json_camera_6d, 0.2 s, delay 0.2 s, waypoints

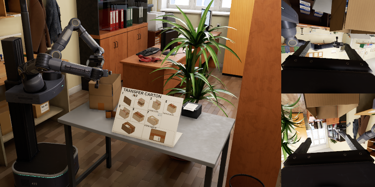R -269 -150 2005, 6 -12 99, -100 -4 5, 110. L -379 -235 2342, -7 60 -80, 100 4 -5, 110. Base. Camera 932, 2 -93 -37
{"right": {"position": [-0.269, -0.150, 2.005], "rotation": [-0.037, 0.992, 0.122, -0.998, -0.044, 0.051], "gripper": 0.110}, "left": {"position": [-0.379, -0.235, 2.342], "rotation": [0.003, 0.799, 0.601, 0.998, 0.037, -0.055], "gripper": 0.110}, "base": [0.000, 0.000, 0.000]}

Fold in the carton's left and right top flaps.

{"right": {"position": [-0.269, -0.150, 2.005], "rotation": [-0.037, 0.992, 0.123, -0.998, -0.044, 0.051], "gripper": 0.110}, "left": {"position": [-0.379, -0.234, 2.342], "rotation": [0.013, 0.792, 0.610, 0.997, 0.034, -0.065], "gripper": 0.110}, "base": [0.041, 0.057, -0.098]}
